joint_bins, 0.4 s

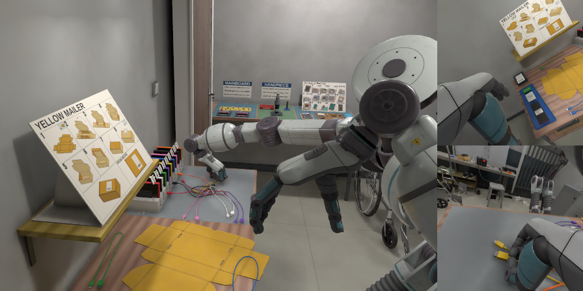R joints 105 43 -105 27 -75 109 18, 690 -681 -1, -11 -21 -97, -85 53 -2, 0, tips 24 50 133, 27 70 135, 8 54 93. L joints 25 83 51 130 92 -101 35, 458 450 478, 0 0 -100, -100 0 0, 119, tips 21 14 152, 30 -130 154, 6 -130 154. Torso joints 421. Base. Camera 566 998 825, 7 -94 -35, -100 -8 2

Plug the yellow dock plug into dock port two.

138 150 121 173 112 121 114 1 128 133 125 129 123 125 128 128 126 128 127 128 128 128 128 128 255 128 128 128 128 128 128 128 128 128 128 128 128 128
